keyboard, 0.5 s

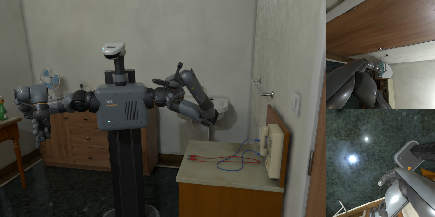R -541 387 997, 26 45 -85, -7 89 45, 41, tips 17 7 124, 27 85 125, 6 44 75, -13 40 67. L 4 175 918, -60 -22 -77, -62 -49 62, 71, tips 17 13 122, 29 -105 124, 6 -44 75, -13 -40 67. Base. Camera 661, -1 26 97, 100 3 0

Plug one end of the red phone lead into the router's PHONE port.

R> x1 L> d85 f96 w2 i19 q12 j43 x1
